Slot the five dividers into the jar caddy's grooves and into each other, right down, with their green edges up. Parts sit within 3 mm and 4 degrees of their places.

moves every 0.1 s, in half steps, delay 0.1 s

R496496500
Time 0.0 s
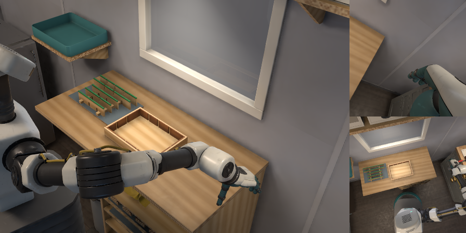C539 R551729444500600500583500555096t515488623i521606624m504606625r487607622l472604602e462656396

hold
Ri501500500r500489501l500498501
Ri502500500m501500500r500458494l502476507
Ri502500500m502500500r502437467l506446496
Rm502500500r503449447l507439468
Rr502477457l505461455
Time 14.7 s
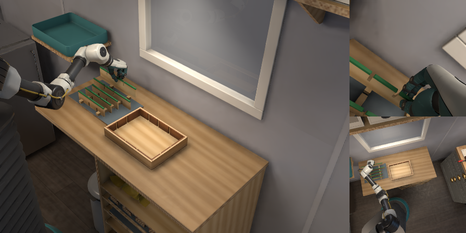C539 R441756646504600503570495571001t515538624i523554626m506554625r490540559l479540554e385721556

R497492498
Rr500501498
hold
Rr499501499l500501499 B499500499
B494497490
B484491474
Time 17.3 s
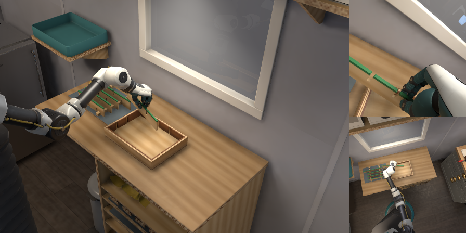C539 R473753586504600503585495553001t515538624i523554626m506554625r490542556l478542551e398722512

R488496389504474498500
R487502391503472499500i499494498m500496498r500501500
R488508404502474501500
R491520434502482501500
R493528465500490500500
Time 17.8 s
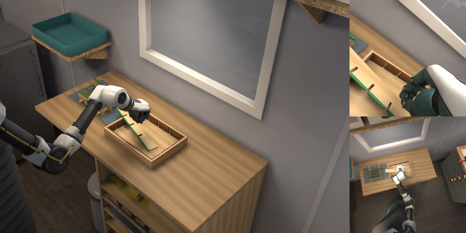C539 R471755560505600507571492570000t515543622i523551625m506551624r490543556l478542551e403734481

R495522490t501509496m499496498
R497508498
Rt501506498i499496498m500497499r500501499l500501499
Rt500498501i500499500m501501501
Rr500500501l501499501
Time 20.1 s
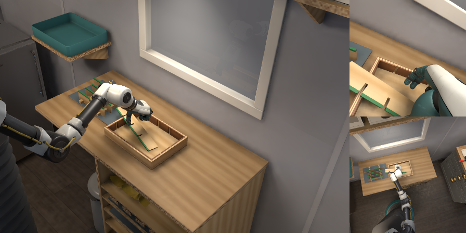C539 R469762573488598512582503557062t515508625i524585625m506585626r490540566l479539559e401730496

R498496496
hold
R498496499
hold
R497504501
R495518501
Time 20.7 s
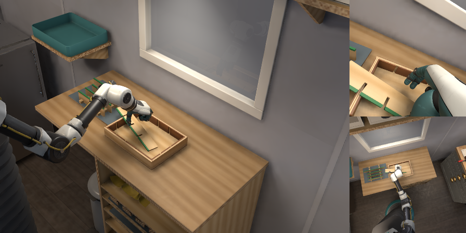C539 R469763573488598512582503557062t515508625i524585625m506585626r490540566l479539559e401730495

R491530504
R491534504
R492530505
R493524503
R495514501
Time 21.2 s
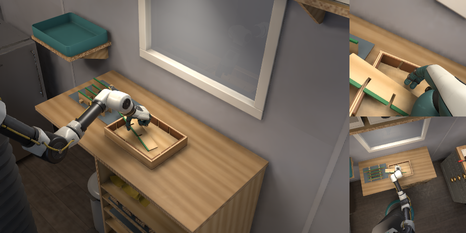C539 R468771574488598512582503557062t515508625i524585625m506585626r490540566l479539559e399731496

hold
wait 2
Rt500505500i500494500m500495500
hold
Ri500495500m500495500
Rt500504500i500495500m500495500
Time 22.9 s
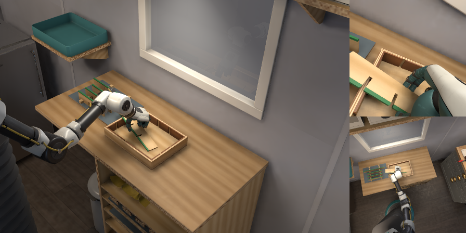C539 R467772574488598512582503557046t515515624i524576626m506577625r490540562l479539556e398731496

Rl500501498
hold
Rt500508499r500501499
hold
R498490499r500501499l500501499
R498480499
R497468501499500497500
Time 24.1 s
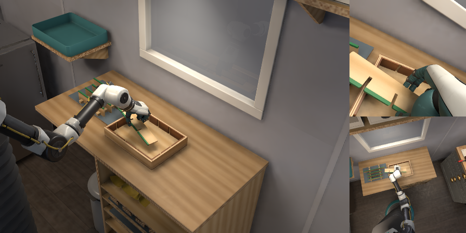C539 R467764574492599509582502557046t515515624i523576625m506577625r490542557l478541552e398731498

R497472501490500489500
R496472500492500490500
R496478500493500493500
R496486500
hold
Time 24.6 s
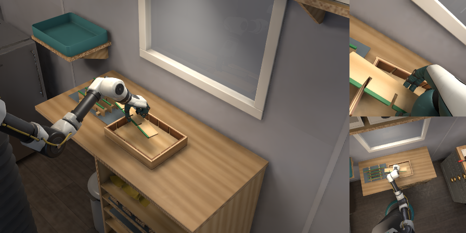C539 R467758574500600501583500556046t515515624i523576625m506577625r490542557l478541552e396730502

hold
hold
B496500506
B488499518
B479499530
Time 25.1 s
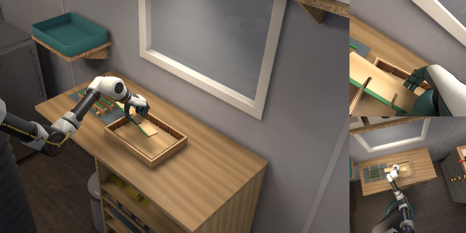C539 R467758575500600500582500557046t515515624i523576625m506577625r490542557l478541552e396730502

B472499541
B465498552
B459497560
B454496566
B451496572
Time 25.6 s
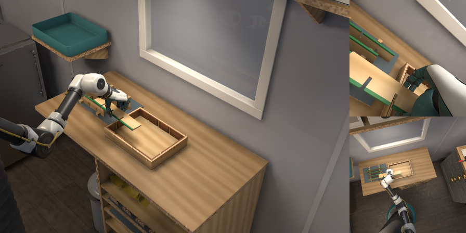C539 R443758582500600500571500570046t515515624i523576625m506577625r490542557l478541552e385730499

B450495576
B449495577
B450495575
B452496571
B456497564
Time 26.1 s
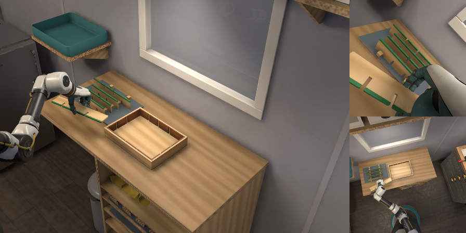C539 R401758587500600500549500587046t515515624i523576625m506577625r490542557l478541552e370730491

B462497557
B467497549
R498500503 B474498539
B482499527
B490500515
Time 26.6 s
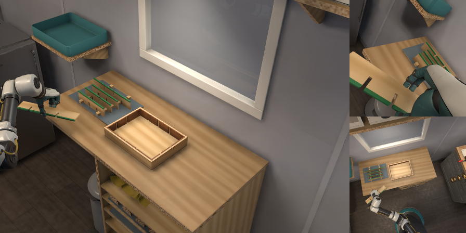C539 R372758582500600500530500596046t515515624i523576625m506577625r490542557l478541552e361730482

hold
hold
hold
hold
hold
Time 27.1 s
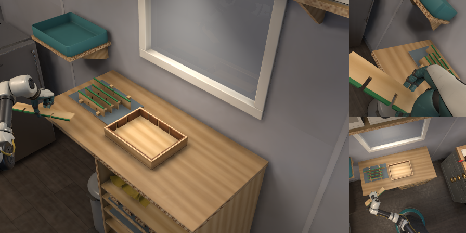C539 R368758582500600500527500596046t515515624i523576625m506577625r490542557l478541552e359730481

hold
hold
hold
hold
R510498492500510500500
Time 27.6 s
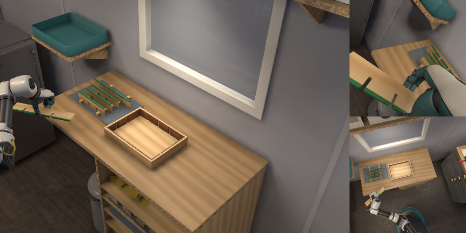C539 R368758582500600500527500596046t515515624i523576625m506577625r490542557l478541552e359730480

R523500486500520500500
R537502478500530500500
R542502474500534500500
R544502473500536500500
R545502476501538498500
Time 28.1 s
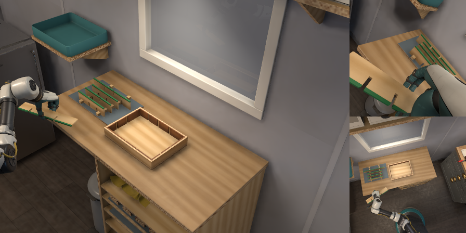C539 R374759578500600500544500590046t515515624i523576625m506577625r490542557l478541552e362731478

R545502476500538500500
R543504475500538500500
R546502474500538500500
R544502473500538500500
R544502473500538500500
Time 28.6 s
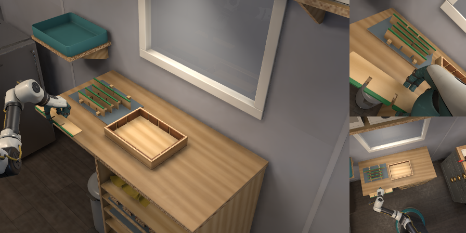C539 R386761572499600500572500570046t515515624i523576625m506577625r490542557l478541552e366732476

R544504473498538499500
R546504474498538499500
R545502476500538500500
R545502476500538500500
R544502473500538500500
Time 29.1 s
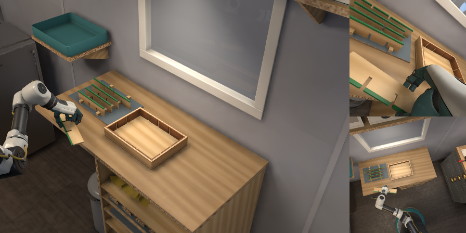C539 R398763566499600500591501542046t515515624i523576625m506577625r490542557l478541552e371731476

R543504475500538500500
R544508473500538500500
R542524477500536500500
R539542479498532499500
R525552485499522497500
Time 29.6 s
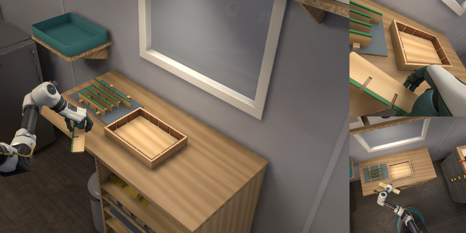C539 R410766560499600501600501510046t515515624i523576625m506577625r490542557l478541552e375729477

R511552490501510498500
R500540496
R498524496500500500500
R499512497
R499506497
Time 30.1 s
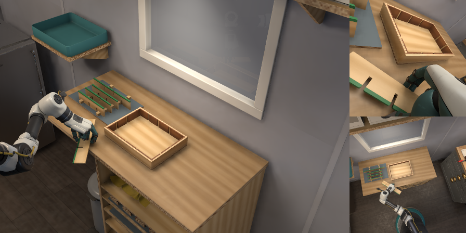C539 R414778558499600500600501500046t515515624i523576625m506577625r490542557l478541552e375729478

R498504499
hold
R497500498
hold
hold
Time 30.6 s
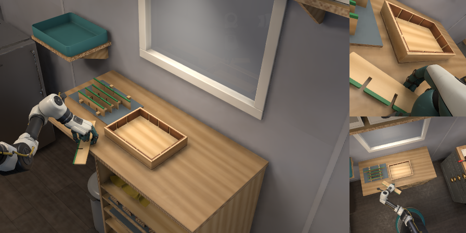C539 R414779558500600500600500500046t515515624i523576625m506576625r490542557l478541552e374729478

Rt500504500i500498500m500498500
Rt500499500i500499500m500500501
Rt500498500i500502500m500502500
Rt500496500i500505500m500505500
Rt500493500i500510500m500510500r500500502l500500502
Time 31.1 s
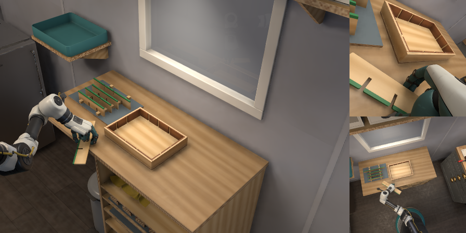C539 R414779558500600500600500500049t515513625i523577625m506577625r490542557l478541552e374729478

Ri500511500m500511500
Rt500496500i500510500m500510500r500499506l501498505
Rt500499500i500506500m500507501
R499496497r500499505l500500503
R499490497i500501500l500500502
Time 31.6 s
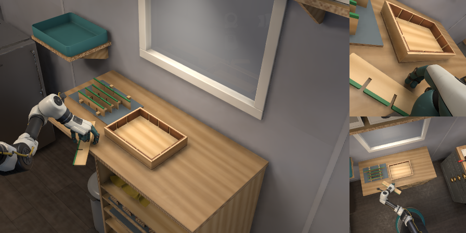C539 R414780559500600500600500500067t515507625i523589625m506587625r490541563l479539557e374729478

R499478497i500497500m501503500l500500502
R499460497i500496500m500499500r500500501
R499438497500498500500m500496500
R498418496500494500500
R496418495500484500500t500511500i500488500m500490500
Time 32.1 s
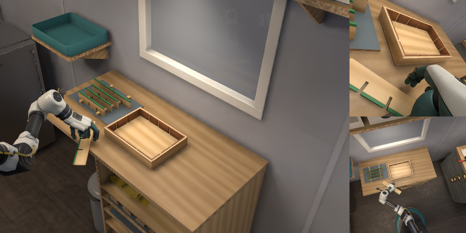C539 R414773558500600500600500500066t515507625i523587625m506589626r490540566l478539559e376729478

R493442496500472500500i500488500m500488500
R494468494500462500500t500510500i500488500m500488500
R493484493500460500500t500510500i500488500m500487500
R494490494500458500500t500510500i500493500m500489500
R493492496501458498500t500509500i500495500m500494500
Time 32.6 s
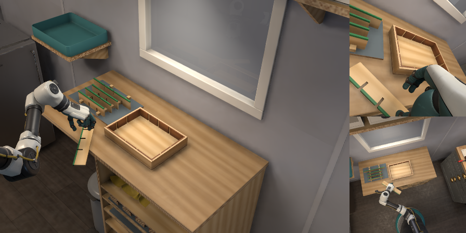C539 R413760558500600500597500525038t515519625i524572625m506573626r490540566l478539559e382730472

R491494495501458498500t500504500i500497500m500496500
R491494495500460500500t500502499i500498500m500498499
R491492495500460500500t501507498i500496499m500495498r500500499l501500499
R493492493500460500500t500501500i500499500m500500499r500500501l501500500
R493494493502458501500m500501500
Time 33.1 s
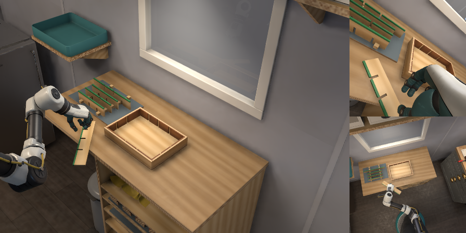C539 R411759557500600500581500558021t515529624i524565625m506564625r490540566l478539559e389732464

R493492496502458501500m500502501r500500501l500500501
R493492496503458499500i500501500
R491492495501460498500
R491494495500460500500
R491494495500460500500
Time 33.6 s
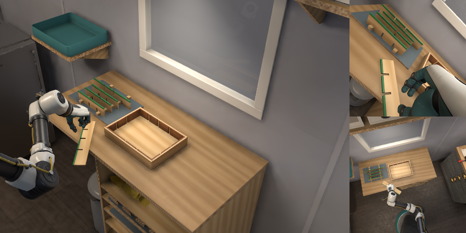C539 R410758556501600501555499584022t515528625i524565625m506565625r490540566l479539560e400729456

R493492496502460501500
R493492496502458501500
R493492496500458500500
R491494495500458500500
R491492495502460501500
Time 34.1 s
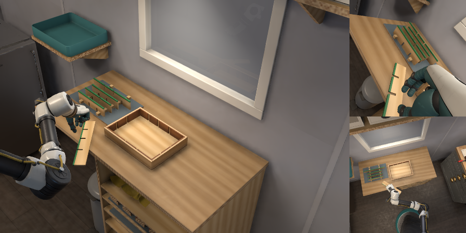C539 R408758555500600501521499598022t515528625i524565625m506565625r490540566l478539560e412721450

R491494495502460501500
R493494496500460500500
R493494496500458500500
R493492496502458501500
R493492496502460501500
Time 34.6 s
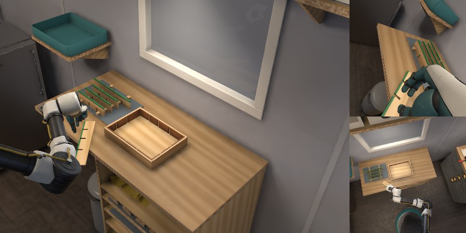C539 R407757554500600502485498599022t515528625i524565625m506565625r490540566l478539560e421712449

R493492496500460500500
R491494495500460500500
R490492497502458501500
R490494497502458501500
R493492496500458500500
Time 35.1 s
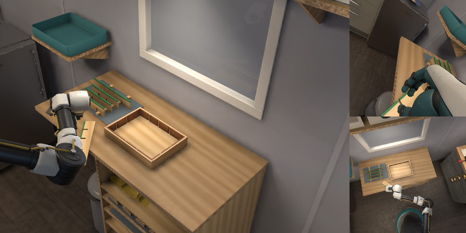C539 R405756553498600502450497587022t515528625i524565625m506565625r490540566l478539560e424706451

R493494496500460500500
R493492496500458500500
R491494495500458500500
R491494495500458500500
R491494495500460500500
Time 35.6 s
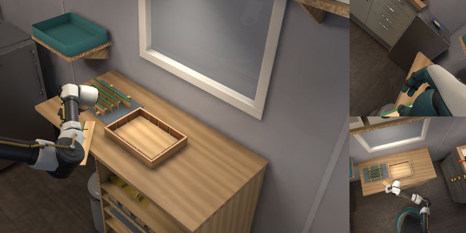C539 R404755552497600502422497563022t515528625i524565625m506565625r490540566l478539560e422706458

R491492495500460500500
R493492496500458500500
R493494496500458500500
R491496495499460497500
R491500495499462490500
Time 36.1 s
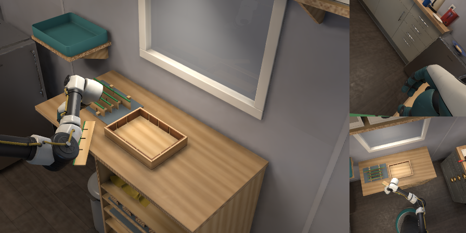C539 R402754551496600501405496531022t515528625i524565625m506565625r490540566l478539560e415709468

R489504495497464482500
R489510495497470475500
R489514495496480467500
R490518497498488461500
R491520499499494460500
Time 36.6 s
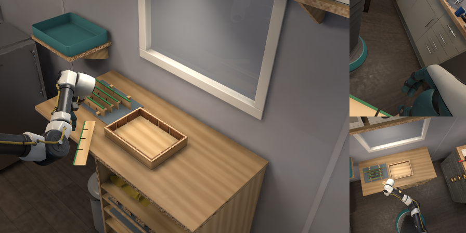C539 R401757550513599500401513503022t515528625i524565625m506565625r490540566l478539560e404714476

R492524498500498458500
R492526498500498458500
R492526498500500458500
R492524498500500458500
R492526498501500456500
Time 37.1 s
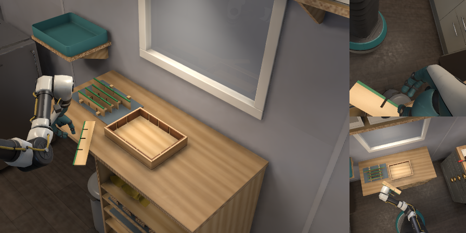C539 R400763550547588500412547500022t515528625i524565625m506565625r490540566l478539560e389723477

R494526499501500456500
R495526497500500458500
R495526497500500458500
R495526497500500458500
R494528499501500456500
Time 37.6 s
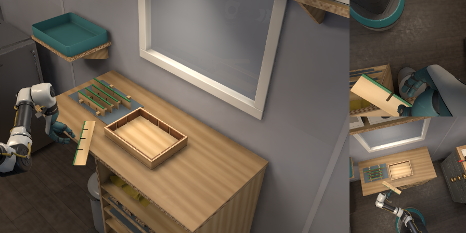C539 R400770550576565499435576500022t515528625i524565625m506565625r490540566l478539560e371730477

R496528500501500456500
R497530498500500458500
R497528498502500459500
R497530498502498459500
R498528499502498459500
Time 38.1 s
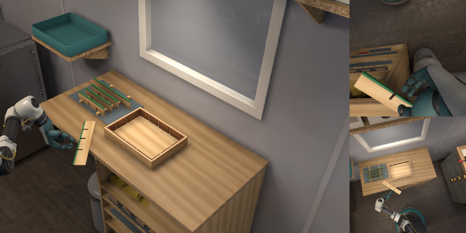C539 R400776550594533499467594500022t515528625i524565625m506565625r490540566l478539560e358732477

R499526497501500461500
R497520498499500467500
R497516498500498477500
R498508499500498484500
hold
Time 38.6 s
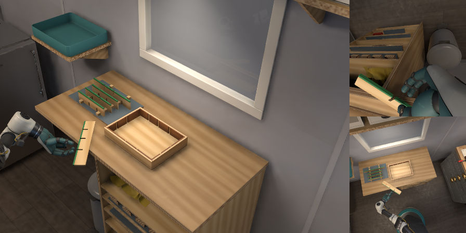C539 R400782550600503500497600500022t515528625i524565625m506565625r490540566l478539560e352729482

R499496497
hold
hold
R511498497
R524498498
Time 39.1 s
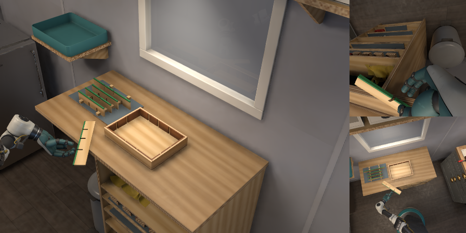C539 R400782550600500500500600500022t515528625i524565625m506565625r490540566l478539560e351728482

R533496496
R530496497
R525496497
R520496498
R510496499
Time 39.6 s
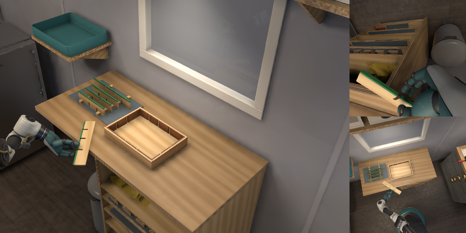C539 R407783550600500500500600500022t515528625i524565625m506565625r490540566l478539560e355728482

hold
hold
Rt500506500i500495500m500495500
hold
Rt500506500i500495500m500495500
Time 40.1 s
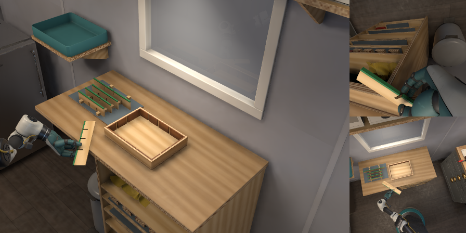C539 R409783550600500500500600500017t515531625i524563625m506563625r490540566l478539560e356728483

Rt500505500i500495500m500495500
Rt500505500i500495500m500495500
Rt500505500i500495500m500495500
R499496497t500501500i500495500m500495500
Ri500494500m500495500
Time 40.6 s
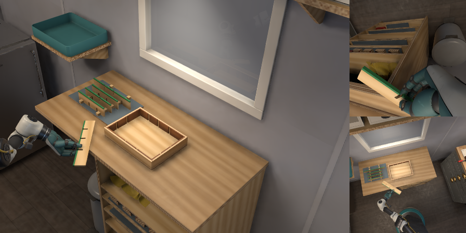C539 R409783550600500500500600500004t515537625i524556626m506556626r490540566l478539560e356728483

Rt500506498i500498499m500498499
Rt501514496i499497498m500497498r500500498l500500498
Rt502519493i498496497m499496496r500500497l501500497
Ri498494497m499494496
R498494496i498492497m499492496r500500497l501501497
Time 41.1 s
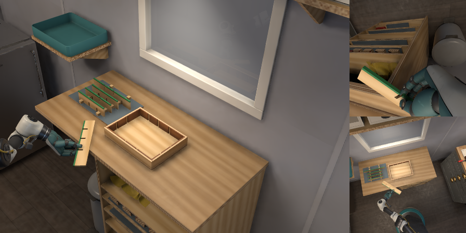C539 R409783550600500500500600500001t515539624i524556626m506555625r490540564l479539557e356728482

R498480496t501515495i498491497r500500497
R498462499501500503500l500500498
R500446500502500513500r500500497l500500498
R499440497500500523500
R499448497501500533500r500501497l500501498
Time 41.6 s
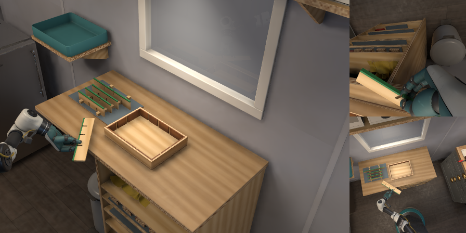C539 R409775550600506500494600500001t515539625i523555625m506555625r490540560l479540554e357731479

R499462497500500538500
R501470498501500540500
R500472500500500542500r500501498l500501498
R501472498498500541500
R501472498498500541500
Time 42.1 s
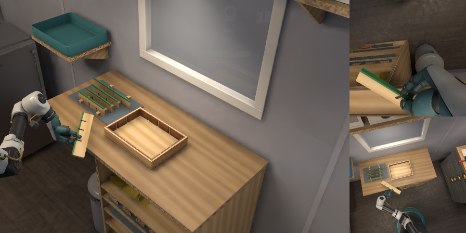C539 R409769550592540501460592500001t515539625i523555625m506555625r490541557l478541551e365732476

R503472499501502540500r500501499
R504472498501502540500
R504472498500502542500
R504474498498500541500
R504474498501500540500
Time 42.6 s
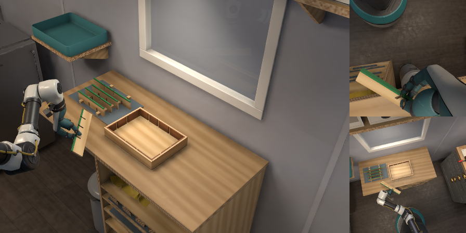C539 R409764550572570500430572500001t515539625i523555625m506555625r490542556l478542551e379728478

R504474498501500540500
R504474498500502542500
R504476498500502542500
R504476498500502542500
R504476498500500542500
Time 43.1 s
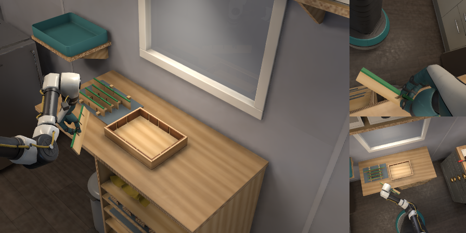C539 R409759550543590500410543500001t515539625i523555625m506555625r490542556l478542551e396720477

R505476499500500542500
R505478499500500542500
R504480498501500540500
R504482498501500536500
R502484497501500529500
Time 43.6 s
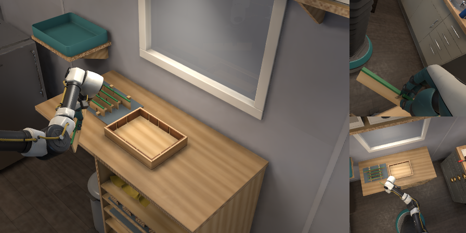C539 R409755550508600500400508500001t515539625i523555625m506555625r490542556l478542551e406710478

R499486497501500522500
R499490497500500512500
hold
hold
hold
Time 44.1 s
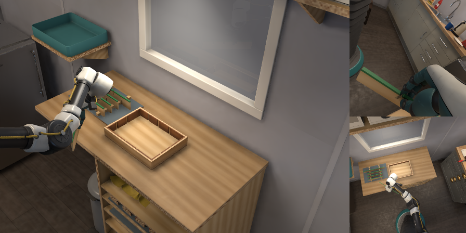C539 R409753550495600500400495500001t515539625i523555625m506555625r490542556l478542551e408706480

hold
hold
R496496495
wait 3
B500499501
B500494502
